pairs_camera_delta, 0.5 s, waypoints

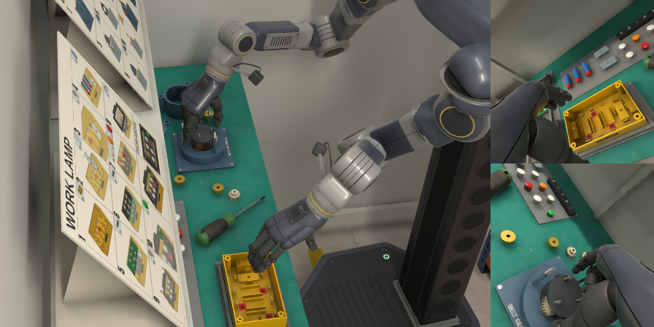R -100 -78 1918, -2 71 70, -76 44 -47, 49, tips 15 3 125, 15 90 126, 7 43 74, -10 41 66, -22 39 60. L 72 167 1552, -3 71 70, 96 -17 21, 96, tips 15 12 123, 21 -106 124, 4 -106 125, -13 -107 122, -28 -104 102. Base. Camera 2146, 3 -71 -70

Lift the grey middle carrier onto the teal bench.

R: position x=+0 y=+5 z=+5 rotation rx=+0.0 ry=-0.1 rz=+0.1 grip=-5 thumb thumb_x=+0 thumb_y=+5 thumb_z=+0 index index_x=+0 index_y=-6 index_z=+0 middle middle_x=+0 middle_y=+0 middle_z=-1 ring ring_x=+0 ring_y=+0 ring_z=-1 little little_x=+1 little_y=+0 little_z=-1 | L: position x=+0 y=+0 z=+0 | base forward=+0 left=+0 turn_left=+0.0
